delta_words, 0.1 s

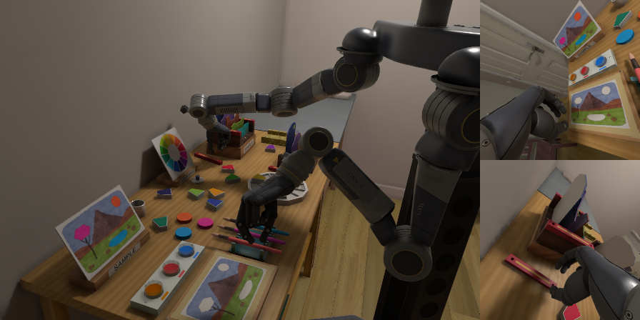R -75 558 1357, 1 100 2, 59 -2 81, 33, tips 15 23 124, 23 71 125, 6 71 126, -10 40 66, -22 39 59. L 53 467 648, -3 92 -39, 98 10 16, 12, tips 15 -33 125, 23 -60 126, 6 -61 125, -10 -40 66, -22 -39 60. Base. Camera 621, 1 41 91, 100 -4 0

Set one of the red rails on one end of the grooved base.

R left 5 down 11 away 5 tipnear 1 tipleft 1 close 1t500500500i500500500m500500500r500500500l501500500 L right 0 open 1t500500500i500500500m500500500r500500500l501500499
